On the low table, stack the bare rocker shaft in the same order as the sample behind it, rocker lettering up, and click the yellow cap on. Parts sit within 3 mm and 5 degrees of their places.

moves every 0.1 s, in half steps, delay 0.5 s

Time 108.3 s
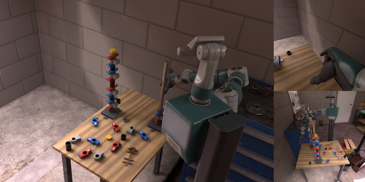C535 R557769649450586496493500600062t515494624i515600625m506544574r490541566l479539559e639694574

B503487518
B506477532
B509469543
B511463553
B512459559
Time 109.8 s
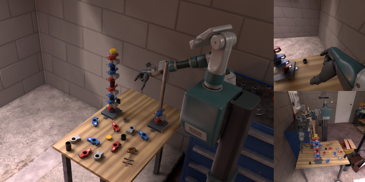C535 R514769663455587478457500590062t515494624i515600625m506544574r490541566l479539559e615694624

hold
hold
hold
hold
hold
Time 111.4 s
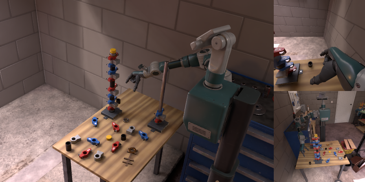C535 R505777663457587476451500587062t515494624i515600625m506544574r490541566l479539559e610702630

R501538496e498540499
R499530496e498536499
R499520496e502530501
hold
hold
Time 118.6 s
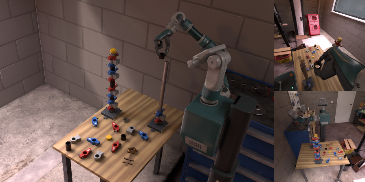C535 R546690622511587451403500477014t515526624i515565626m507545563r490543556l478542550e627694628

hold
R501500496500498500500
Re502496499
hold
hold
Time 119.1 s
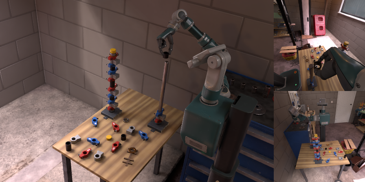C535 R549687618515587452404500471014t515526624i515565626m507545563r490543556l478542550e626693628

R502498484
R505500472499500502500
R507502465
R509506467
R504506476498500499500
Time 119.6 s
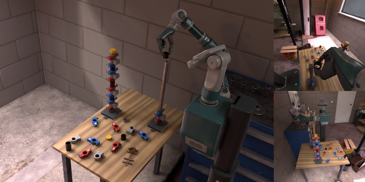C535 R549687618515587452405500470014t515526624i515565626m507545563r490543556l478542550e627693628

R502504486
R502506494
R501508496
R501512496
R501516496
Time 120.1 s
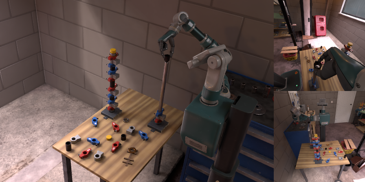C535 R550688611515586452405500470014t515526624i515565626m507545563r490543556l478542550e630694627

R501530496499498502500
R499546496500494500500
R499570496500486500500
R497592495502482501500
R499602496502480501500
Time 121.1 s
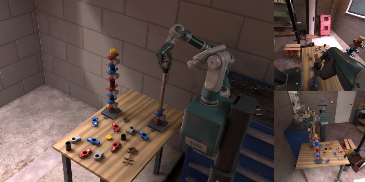C535 R550712611520586454409499458014t515526624i515565625m507545563r490543556l478542550e635701627

R497602495500484500500
R499600496500484500500
R499602496502484501500
R499600496502486501500e476518506
R499590496500490500500
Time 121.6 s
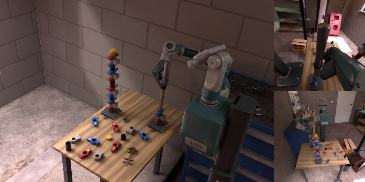C535 R550740610528586458418499443014t515526624i515565625m507545563r490543556l478542550e633705627

R499576498499492502500
R499556496
R499536496502498501500
R499522496502498501500
R499514498
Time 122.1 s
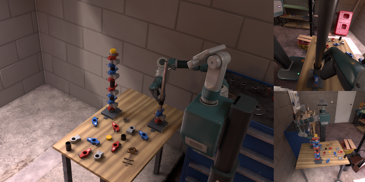C535 R550767610534586462426499433014t516526624i515565625m507545563r490543556l478542550e627711629

hold
hold
Rt500521494
hold
R501498496t500516496i503486496
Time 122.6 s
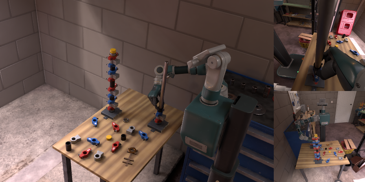C535 R550777610535586463428499430014t516526624i515565625m507545563r490543556l478542550e624714629

R501498498t500505499i501495499
R502496499t500499500i500501500
R502496499i499501500
Rt501498500i500501500
Rt501498500i500502500
R500496500t500495500i500507500m500500502r500499502l500499501
R498484508500504500500t500490500i500512500m500499505r500497503l501497503
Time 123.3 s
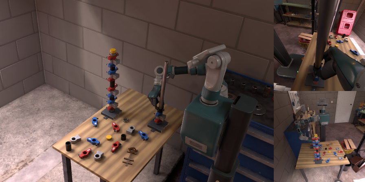C535 R550777610535586463428499430016t515525624i515565626m507545563r490543556l478542550e625714629

R497468518502510501500t499486500i500515500m500500506r500498506l500499504
R508448531502520501500t499483500i500517500m499500506r500499504l501498504
R522434543502528501500t500482500i500517500m499500506r500500503l501499505
R534424551502532501500t500482499i500517499r500500502
R543420549500534500500i500512499m500499503r500500502l500501503
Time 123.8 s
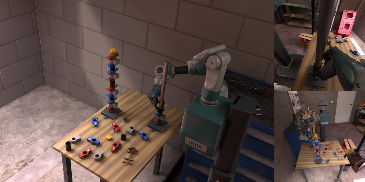C535 R550776611534586463428499431023t516520624i515571626m507545564r490542557l478541551e625714629

R552422537500536500500r500500502l500500502
R559430518502538501500t500499500r500500502
R570442488502536501500r500500502
R575454458500534500500r500500502
R574466439500530500500e604492422
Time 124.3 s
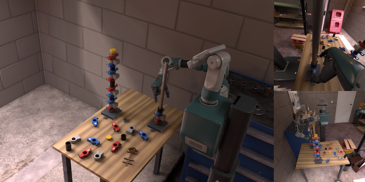C535 R555760622525587457414499449063t515494624i515599625m506544573r490540563l479539558e638708625

R568474433498524499500e590496419
R550476445496520499500e566498433
R528478464496516499500e542498453
R511486482
hold
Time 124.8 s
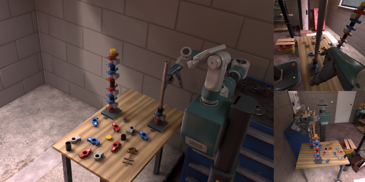C535 R574744618508588452402499482067t515491624i515602625m506543574r490540566l479539559e665704609

hold
hold
hold
hold
R501500498
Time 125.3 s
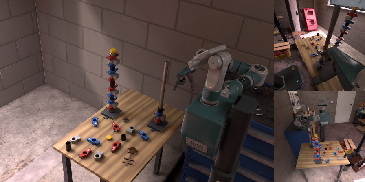C535 R581740610503587450400499494067t515491624i515602625m506543574r490540566l479539559e675703599

hold
hold
R498500499
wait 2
B499503500
B497512500
B493524500
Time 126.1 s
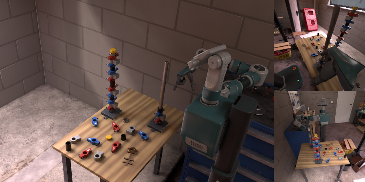C535 R581740610503587450400499493067t515491624i515602625m506543574r490540566l479539559e674703599

B490537499
B487548499
B485555499
B483560500
B483562500
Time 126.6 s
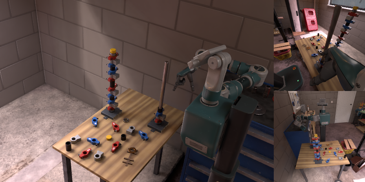C535 R579740607503586450400499493067t515491624i515602625m506543574r490540566l479539559e673703594

B483561499
R501500498 B484557499
B486551500
B489542500
B492531500
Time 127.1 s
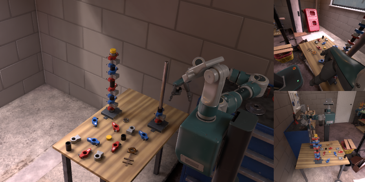C535 R570740577503587450400500493067t515491624i515602625m506543574r490540566l479539559e663703565

B495519500
hold
hold
R496502499500502500500 B500500500
R485506494502508499500
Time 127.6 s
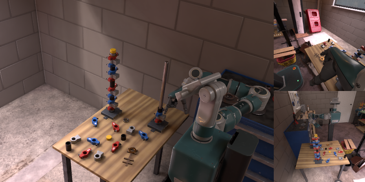C535 R561740551503587450400500494067t515491624i515602625m506543574r490540566l479539559e655703540

R471512486507518498500
R450528487513524499500
R431542494516530500500
R421552502519532499500
R422556512519534497500
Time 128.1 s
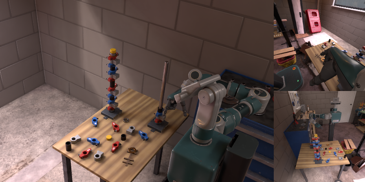C535 R560741550502587450400500496067t515491624i515602625m506543574r490540566l479539559e654703538

R433558527518534496500
R444558539515532498500
R454560548515532498500
R463562552514534495500
R470568556512534495500
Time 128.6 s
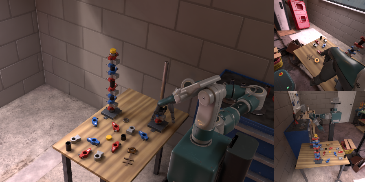C535 R542752551493593464403501523067t515491624i515602625m506543574r490540566l479539559e649701544

R476574560512534495500
R484582560510536494500
R489588557510536494500
R492592554510534494500
R495594548508534494500
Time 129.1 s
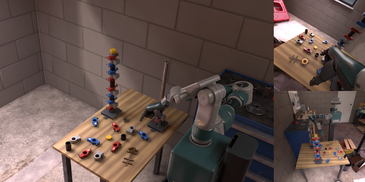C535 R530769564488597478414501550067t515491624i515602625m506543574r490540566l479539559e638704554

R498588537506532493500
R500578525505528495500e454528519
R501560513504518499500
R501540504502508501500
R502522499
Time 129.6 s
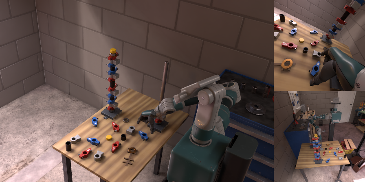C535 R527793579488599488433501574067t515491624i515602625m506543574r490540566l479539559e626711561

R501506498
hold
hold
hold
hold
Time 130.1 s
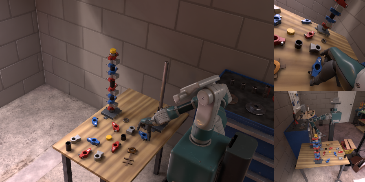C535 R527807583488599492444500583067t515491624i515602625m506543574r490540566l479539559e618716564

hold
R502498501
hold
R501498498
hold
Rt500505501i500497501
R499500496501504498500t500510501i500492501
R497502495t500513500i500489500
R497502495502502501500t500510500i500490500
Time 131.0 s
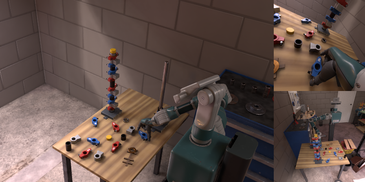C535 R527807583488599492444500583067t515491624i515602625m506543574r490540566l479539559e618716564

Rt500499500
Rt501506501i501494501m500500499r500500499
Rt501516501i501486502m500500497r500500497l500500498
Rt501526500i501480501l501500497
Ri501479500m500500497r500500497
Rt501523499i501478499m500500497r500500497l501501497
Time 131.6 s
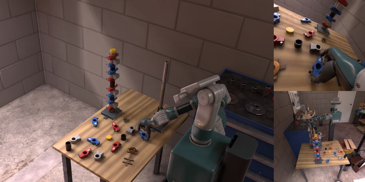C535 R527808583488599493446500584052t515501624i515593625m506543574r490540566l479539559e617717564

Rm500500497r500500497
Rm500500497r500500497l500500498
R501496498500502500500m500500497r500500497l500500498
R501482496500506500500
R502464494500510500500m500500497r500501498l500501498
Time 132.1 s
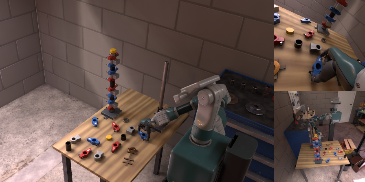C535 R527808583488599493446500584050t515503625i515591626m506543570r490540562l479539555e617717564

R507454488500518500500
R512454478500526500500
R514468471500532500500m500501498r499501499l500501499
R515482469500534500500
R515496469500534500500
R512502470500536500500r500501499l500501499
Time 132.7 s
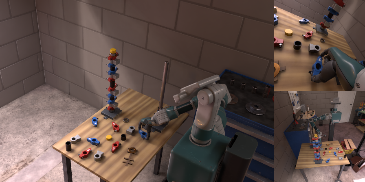C535 R528802582488599493453500588050t515503625i515591626m506544565r490540558l479540552e619715564

R508508471500536500500
R507516475501534498500
R506528479501530498500
R504536485500524500500
R502536492500516500500
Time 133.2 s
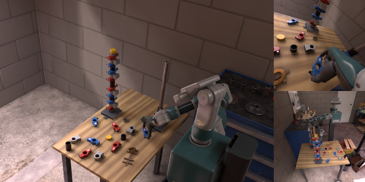C535 R531798576486599497479500598050t515503625i515591626m506544563r490541557l478541551e618716564

R501532496
R499518496
hold
R501500498498500499500
hold
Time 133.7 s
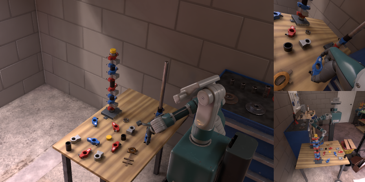C535 R532805571486599501506500600050t515503625i515591626m506544563r490542556l478542551e610723565

hold
Rt500517500i501484501r500501500
Rt500506500i500494500
R501498498t500499500i500501500r500499500
Rt500499500i500501500r500499500
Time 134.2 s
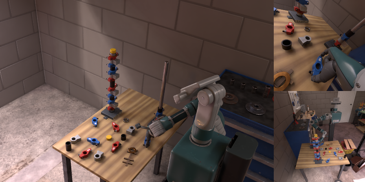C535 R532808571486599501508500600050t515503625i515591626m506544563r490542556l478542551e609724565

Rt500498500i500502500
R501494498t500498500i500502500
R501480498502498501500t500495500i500504500m500500502r500500501l500499501
R500462500501492502500t500495500i500504500m500499506r500498503e516474500
R500444508500484506500i500503500m500498507r500499506l501498505
R499432518501476513500m500499507r500499504l501499504
R502428525500472516500t500499500m500500505r500500503l501499506
R504424530499470520500m500501504r500500502
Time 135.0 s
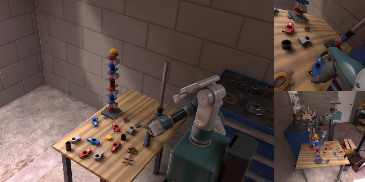C535 R532806571486599501507500600057t515498625i514596626m506544563r490542556l478542551e610724565

R511418530496470522500r500500502l500499503
R517412529496470524500r500500502
R525412523493472525500r500500502l500500501
R526418517491476525500r500500502
R522438512492480521500
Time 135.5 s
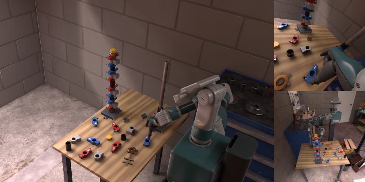C535 R532789576475597496486500599062t515494624i514599626m506543573r490540562l479540558e625712562

R514460508495484517500
R508480502497492510500
R502494499499498504500
R499500498
hold
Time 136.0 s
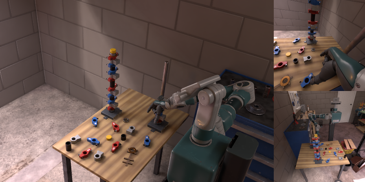C535 R537768582458589483463501593063t515494625i514599626m506544574r490540565l478539559e644700549

hold
hold
hold
R499500496
hold
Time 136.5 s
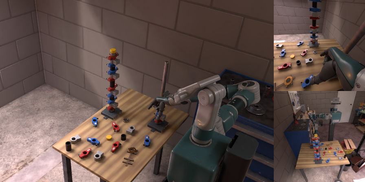C535 R538765582455587480460500592063t515494625i514599626m506544574r490540566l478539559e646698547

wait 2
R499504498501492496500t500505500i500495500
R497512497504482493500t500511500i500490500
R493520496506474491500t500511500i500490500
R489526493507470489500t500510500i500490500
R488530491506468491500i500497500
R486530490506468493500t501505500i501495500
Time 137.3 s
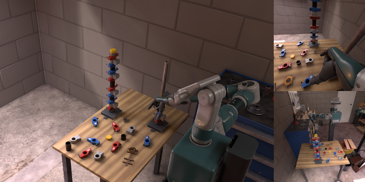C535 R538766582456587479458500591061t515495625i514597626m506544574r490540566l478539559e645698547

R486532490503470495500t500499500i501500500
R486532490502472499500t500502500i500497500
R487530488502472501500t500502500i500497500
R490530485500474500500
R491534481498476501500t500499500i500500499
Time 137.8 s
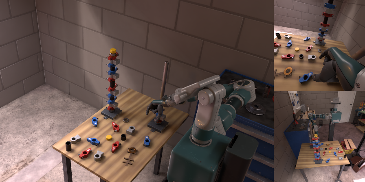C535 R536773581469592474435500576041t515509625i515585626m506544574r490540566l478539559e640700552

R492536477495478503500t500508499i500491499m500500499r500500499l500500499
R497538472493482504500t500501500i500499500m500500501r500500501l501500500
R502542469492484506500t500504500i500496500m501500500r500500501
R503548472492486506500t500498500i500504500m500500501l500500501
R502556476493488504500
